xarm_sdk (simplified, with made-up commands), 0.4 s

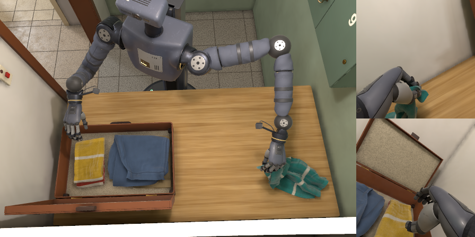R 534 -155 204, 42 28 -86, 83 26 49, 60, tips 15 9 124, 21 84 125, 4 84 125, -13 84 122, -27 86 109. L 348 656 175, 43 -7 -90, -85 -37 -37, 0, tips 16 -40 125, 22 -54 127, 7 -51 125, -12 -47 122, -27 -49 109. Base. Camera 700 424 1402, -31 -16 -94, -41 91 -2
right.set_servo_cartesian([534.4, -155.4, 203.8, 150.3, -7.0, 111.3])
right.set_gripper_position(533)
right.move_thumb(14.9, 9.1, 124.4)
right.move_index(20.6, 84.3, 125.1)
right.move_middle(3.7, 84.3, 125.4)
right.move_ring(-12.7, 84.4, 121.5)
right.move_little(-27.4, 86.3, 109.5)
left.set_servo_cartesian([347.9, 655.8, 174.6, -157.4, -12.8, -71.7])
left.set_gripper_position(0)
left.move_thumb(15.9, -39.9, 124.7)
left.move_index(22.4, -53.7, 126.7)
left.move_middle(6.8, -51.0, 125.3)
left.move_ring(-12.5, -46.9, 121.9)
left.move_little(-27.2, -48.8, 109.1)
base.move(0.0, 0.0, 0.0)

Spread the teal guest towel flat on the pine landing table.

right.set_servo_cartesian([534.6, -155.5, 203.7, 150.3, -7.0, 111.3])
right.move_thumb(15.0, 8.9, 124.3)
right.move_index(20.5, 84.5, 125.1)
right.move_middle(3.8, 84.4, 125.3)
right.move_ring(-12.6, 84.6, 121.5)
right.move_little(-27.4, 86.5, 109.4)
left.set_servo_cartesian([337.8, 623.7, 199.4, -149.5, -16.8, -65.8])
left.move_thumb(21.7, -84.9, 96.1)
left.move_index(17.8, -24.4, 111.0)
left.move_middle(4.8, -38.7, 118.5)
left.move_ring(-12.5, -46.8, 121.9)
left.move_little(-27.5, -49.6, 109.0)
